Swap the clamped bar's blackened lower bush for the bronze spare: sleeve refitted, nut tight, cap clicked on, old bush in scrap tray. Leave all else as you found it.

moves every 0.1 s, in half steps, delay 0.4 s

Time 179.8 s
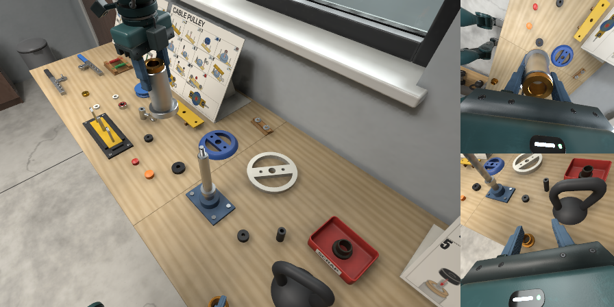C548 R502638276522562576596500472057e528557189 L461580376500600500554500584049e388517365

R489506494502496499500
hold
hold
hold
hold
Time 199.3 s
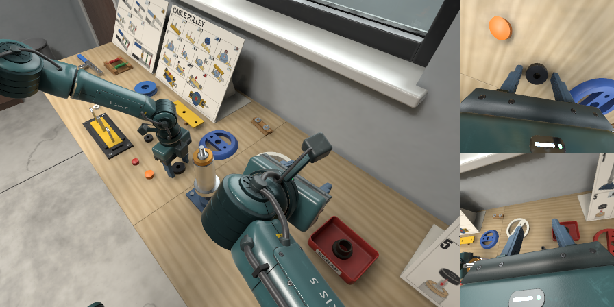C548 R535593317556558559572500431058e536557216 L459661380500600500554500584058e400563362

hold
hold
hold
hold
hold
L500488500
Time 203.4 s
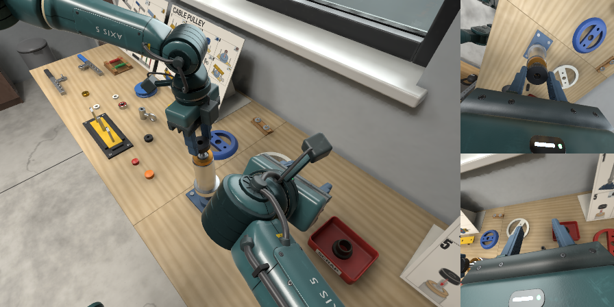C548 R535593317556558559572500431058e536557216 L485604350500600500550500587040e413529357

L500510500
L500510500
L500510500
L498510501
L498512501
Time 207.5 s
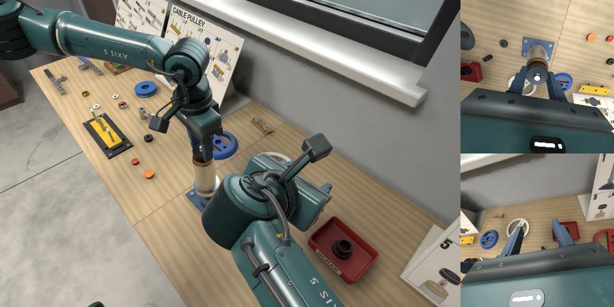C548 R535593317556558559572500431058e536557216 L485609350501600500448500585042e411542359

hold
hold
L500500500500454500500e504494499
L500500500500408500500
L502500499500386500500
L500500500500384500500
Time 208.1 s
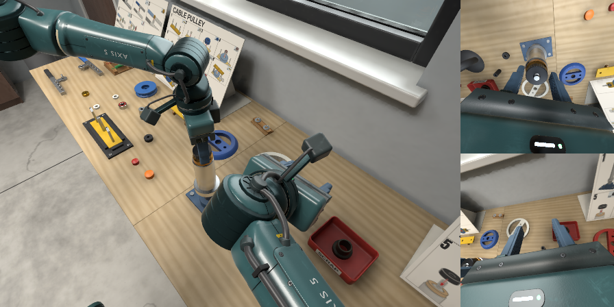C548 R535593317556558559572500431058e536557216 L485608350500600500470500596051e411543359

L500500500500384500500
L500500500500384500500
L500500500500384500500e504490499
L500498500500384500500
L500498500502384499500
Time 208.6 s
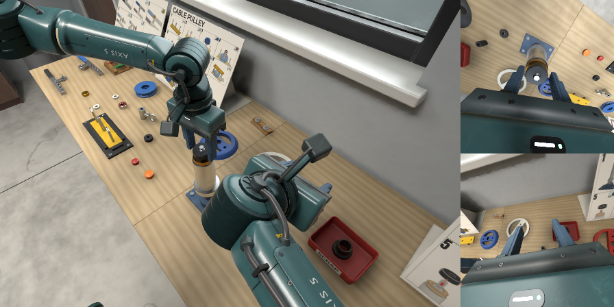C548 R535593317556558559572500431058e536557216 L485609350500600500420500560051e411542359

L499502498501384502500
L500500500500384500500
L500500500500386500500
L500500500502386499500e499486498
L500500500502384499500
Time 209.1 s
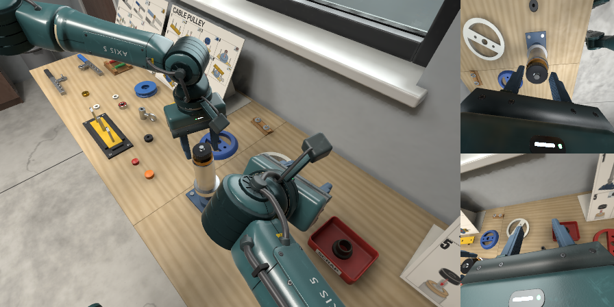C548 R535592317556558559572500431058e536556216 L485608350500600500413500451051e411540359

L500500500500384500500
L500498500500384500500
L500500500500384500500
L500500500500386500500
L500500500500384500500
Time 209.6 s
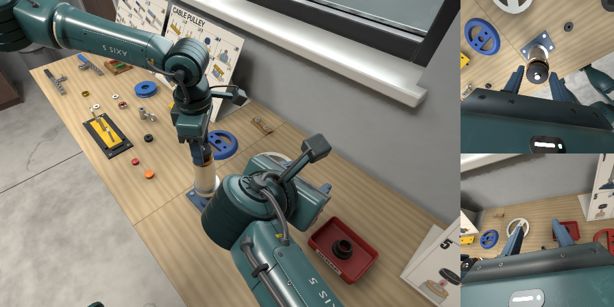C548 R534593317556558559572500431058e536557216 L485609350500600500498500400051e412538359

L500500500500384500500
L500500500501384502500
L500500500501386502500
L501500502500384500500e505486496
L500500500502384499500
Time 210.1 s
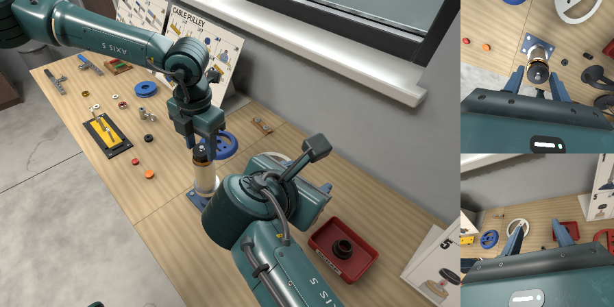C548 R535593317556558559572500431058e536557216 L485608350500600500585500448051e412536358

L500500500502384499500
L499500498500392500480
L500500500500428500500
L500500500500466500500
hold
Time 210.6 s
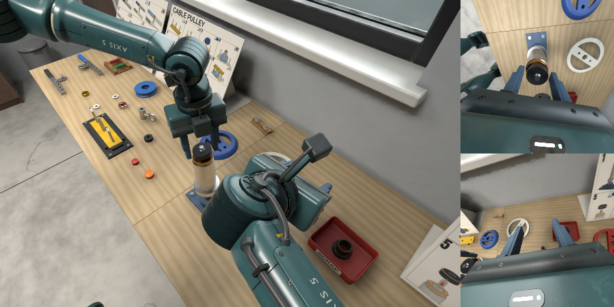C548 R535592317556558559572500431058e536557216 L485608350500600500588500547051e413533357

hold
hold
hold
hold
L500500500498546501500
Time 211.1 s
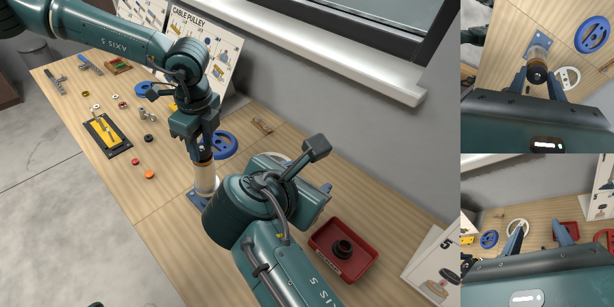C548 R535593317556558559572500431058e536557216 L485608350500600500550500586041e413532357

L500500500498592501500
L500500500498614501500
L497500499498616501500
L497500499498616501500
L497500499500616500500
L497500499500616500500
L497500499501616502500
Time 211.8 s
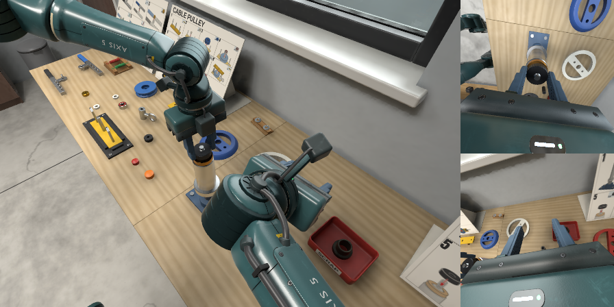C548 R535593317556558559572500431058e536557216 L485608350500600500587500550041e413534358

L497500499499616503500
L497500499498616501500e500500500
L497500499500616500500
L496500500500616500500
L496500500500616500500
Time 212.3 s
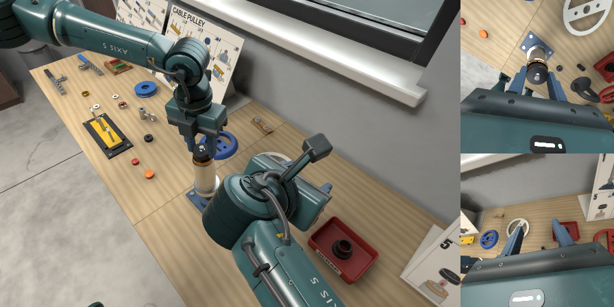C548 R535593317556558559572500431058e536557216 L485608350501600500587500450041e412537358

L496500500501616502500
L496500500501616502500
L496500501500616500500
L496500501500616500500
L496500501501616502500
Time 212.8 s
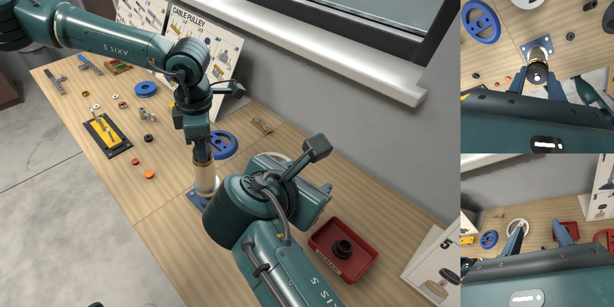C548 R535593317556558559572500431058e536557216 L485609350501600500500500400041e412538359

L496500501501616502500
L496500501500616500500
L496500501500616500500
L496500501501616502500
L498500501500616500500
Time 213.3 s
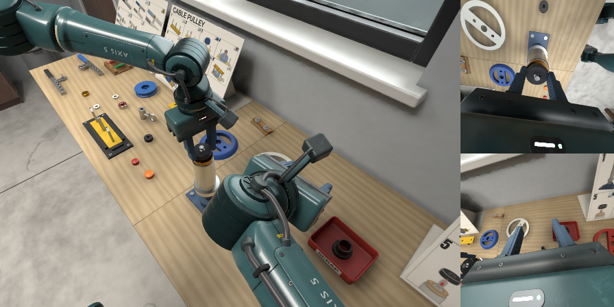C548 R535593317556558559572500431058e536557216 L485609349501600500414500450041e412540359

L498500501500616500500
L498500501500616500500
L498500501500608500510
L498500501500572500500
L500500500500534500500
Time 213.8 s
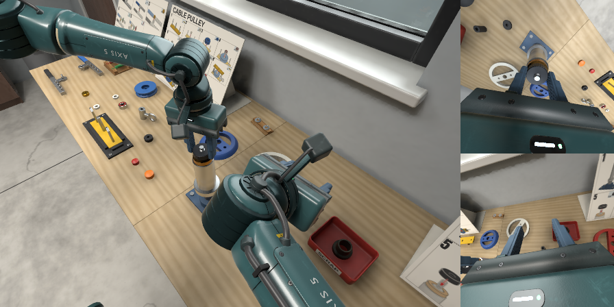C548 R535593317556558559572500431058e536557216 L485609349501600500413501549041e411542359

hold
hold
L500500500
hold
hold
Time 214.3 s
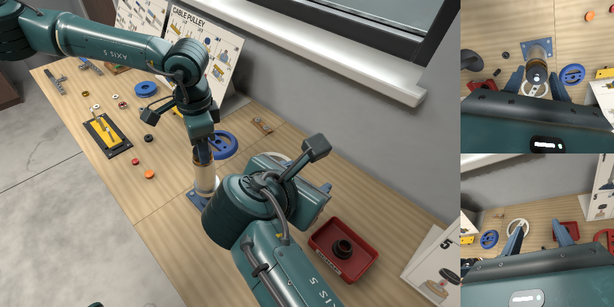C548 R535593317556558559572500431058e536557216 L485609350501600500470500595051e411543359

hold
L500500500500454500500
Re500502500 L500500500500408500500e504490499
L500500500500386500500
L500500500500386500500
L500500500500386500500
L500500500500384500500
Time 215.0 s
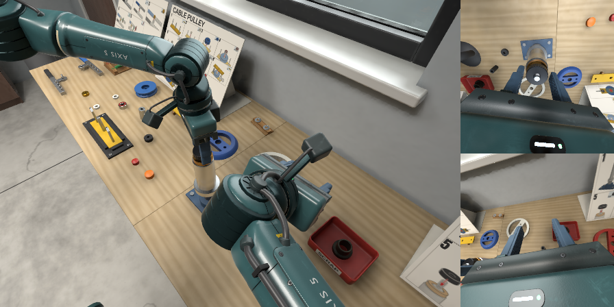C548 R535593317556558559572500431058e536557216 L485609350500600500451500587051e411543359

L500500500500384500500
L500500500500384500500
L500500500500384500500
L500500500500384500500
L500500500500384500500e506488498
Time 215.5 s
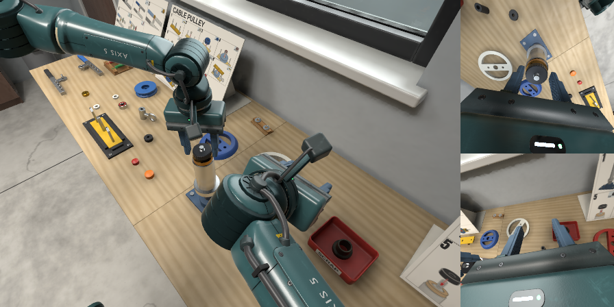C548 R535593317556558559572500431058e536557216 L485609350500600500400500503051e411541359

L500500500501384502500
L500500500500384500500
L500502500500384500500
L501498502502386499500
L500498500503386501500
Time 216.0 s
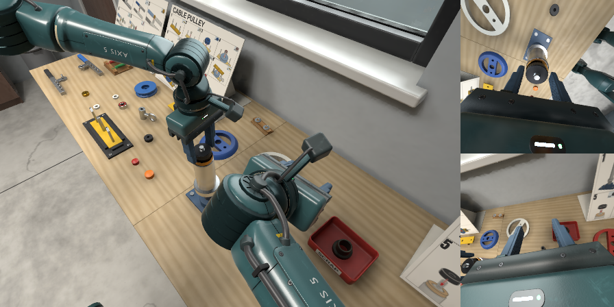C548 R535592317556558559572500431058e536556216 L485609350500600500447500415051e412540359

L500500500500384500500
L500500500500384500500e503488497
L498500501500384500500
L499500498500384500500
L500500500500384500500
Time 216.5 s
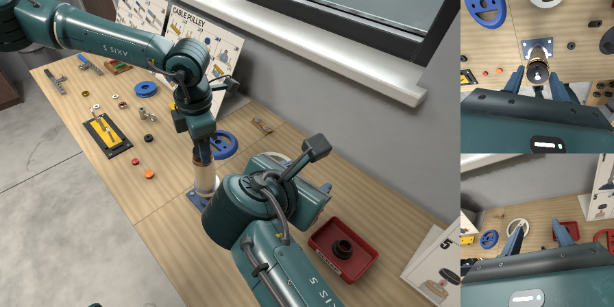C548 R535593317556558559572500431058e536556216 L485609350500600500546500411051e412538359

L501500502501384502500
L501498502501384502500
L500500500500384500500
L499500498502384499500
L500500500502392499480
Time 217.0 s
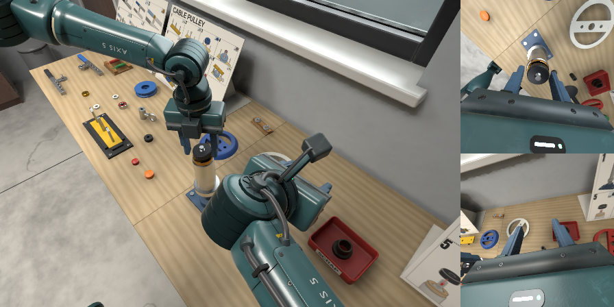C548 R535592317556558559572500431058e536557216 L485609350500600500600500496051e412536358

L500500500500428500500
L500500500500466500500
hold
hold
hold
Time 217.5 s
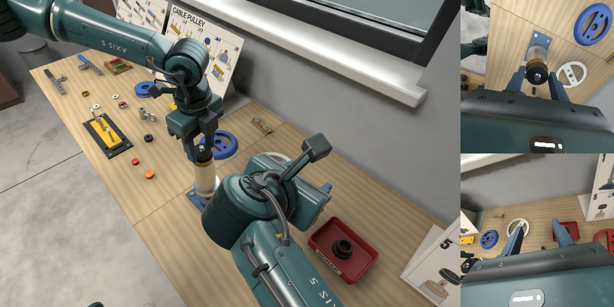C548 R535593317556558559572500431058e536557216 L485609350500600500558499582043e413533357

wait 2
L500500500498546501500
L500500500498592501500
L499500498498614501500e498504501
L499500498498616501500
L499500498498616501500
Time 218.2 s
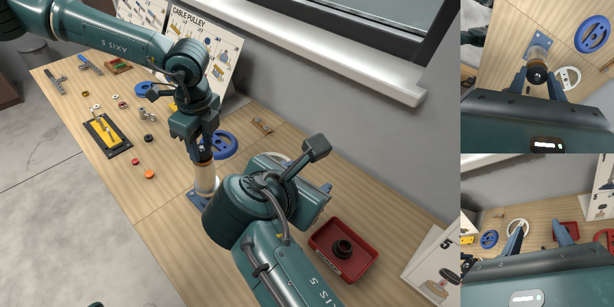C548 R535593317556558559572500431058e536557216 L485609350500600500553500585041e413533357

L499500498498616501500
L497500499498616501500
L497500497501616502500
L497500497501616502500
L497500497499616503500
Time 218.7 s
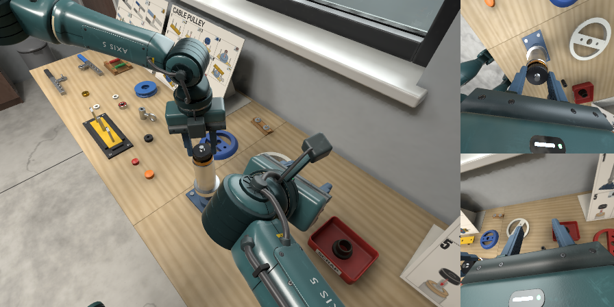C548 R535593317556558559572500431058e536557216 L485609350501600500600499499041e413535358

L495500498499616503500
L496500500499616503500
L496500500501616502500
L496500500500616500500
L496500500500616500500
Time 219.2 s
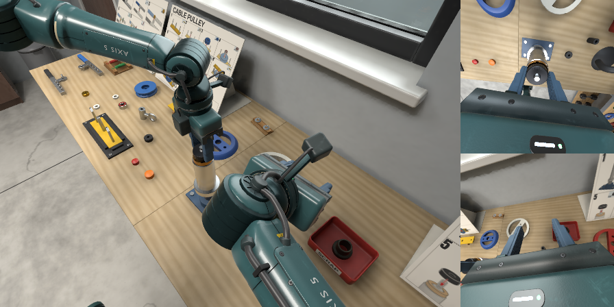C548 R535593317556558559572500431058e536557216 L485609350501600500549500413041e412538358

L496500500501616502500e500500500
L496500501501616502500
L496500501500616500500
L496500501500616500500
L496500501501616502500
